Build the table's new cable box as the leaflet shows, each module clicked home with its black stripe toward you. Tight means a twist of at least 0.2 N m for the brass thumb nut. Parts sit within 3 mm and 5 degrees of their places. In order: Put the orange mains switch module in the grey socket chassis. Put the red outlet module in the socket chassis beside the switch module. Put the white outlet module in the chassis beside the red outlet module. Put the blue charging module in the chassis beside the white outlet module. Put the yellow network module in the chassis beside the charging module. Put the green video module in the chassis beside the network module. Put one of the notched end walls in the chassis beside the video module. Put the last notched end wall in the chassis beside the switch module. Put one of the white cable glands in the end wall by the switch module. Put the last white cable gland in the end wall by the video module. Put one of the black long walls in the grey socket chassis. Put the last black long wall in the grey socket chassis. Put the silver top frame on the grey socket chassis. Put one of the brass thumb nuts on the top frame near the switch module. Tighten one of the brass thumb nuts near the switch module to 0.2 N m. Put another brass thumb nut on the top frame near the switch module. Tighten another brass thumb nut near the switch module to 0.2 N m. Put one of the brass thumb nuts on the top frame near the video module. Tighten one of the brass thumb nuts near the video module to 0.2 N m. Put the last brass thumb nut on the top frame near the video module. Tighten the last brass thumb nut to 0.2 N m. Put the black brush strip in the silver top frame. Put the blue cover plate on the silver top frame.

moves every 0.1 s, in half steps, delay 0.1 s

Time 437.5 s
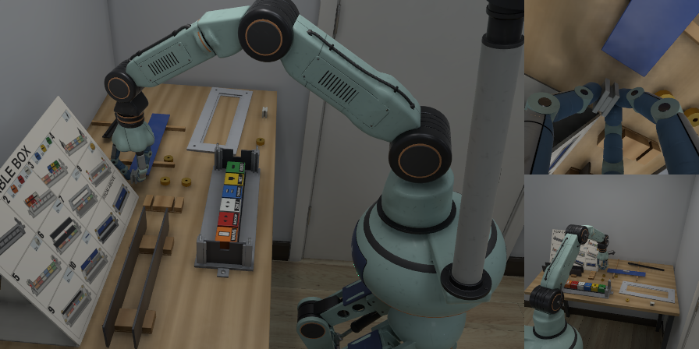C537 R437692509501600500600499504010t500480648i507506647m493506647e513588488

R527448469500438500500
R531470463500424500500
R535486460501418498500
R537494458499414497500
R538496457498412499500
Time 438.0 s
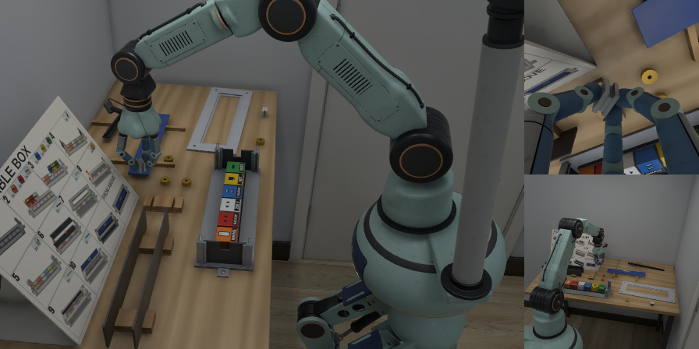C537 R444682501501600501583499555010t500480648i507506647m493506647e519579484

R539498455500408500500
R538496457500408500500
R538496457499410497500
R538496457499410497500
R538498457500408500500
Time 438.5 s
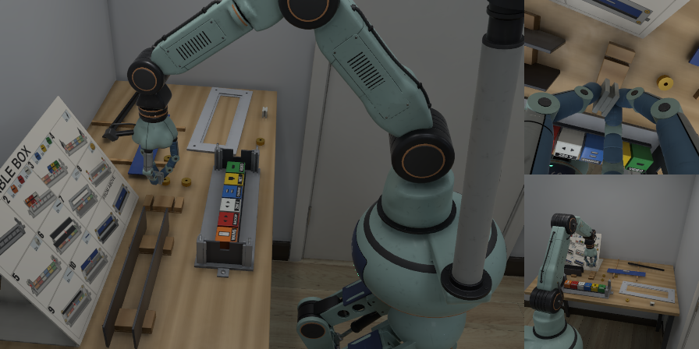C537 R454680490501600501514499599010t500480648i507506647m493506647e527571479

R538496457500408500500
R539496455500408500500
R538496457499410497500
R538496457499410497500
R538496457500410500500
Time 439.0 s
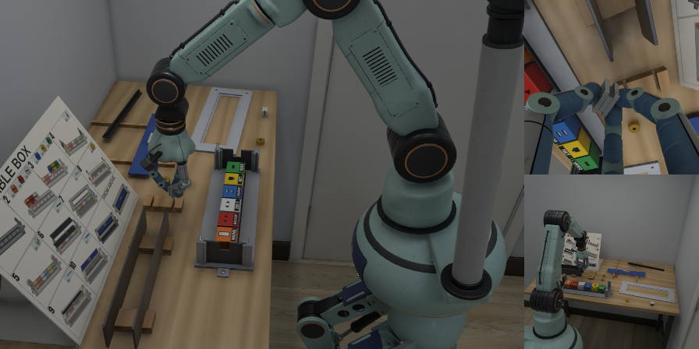C537 R465679476501600501427500569010t500480648i507506647m493506647e536563473

R540498457500408500500
R538496457499408497500
R538496457499410497500
R538498457500410500500
R539496455500408500500
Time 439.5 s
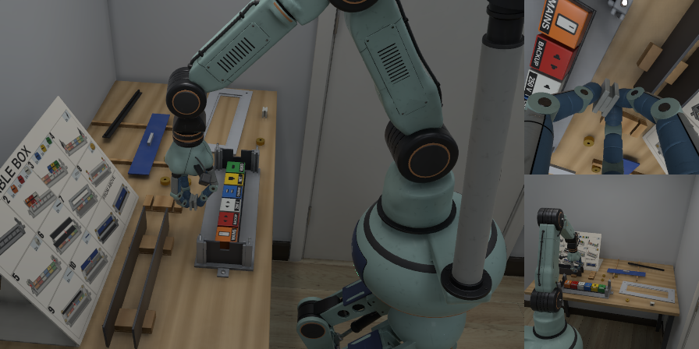C537 R475679466501600501400501498010t500480648i507506647m493506647e541560470

R538496457501410498500
R538496457499408497500
R538498457499410497500
R535498460500416500500
R531500463500422500500
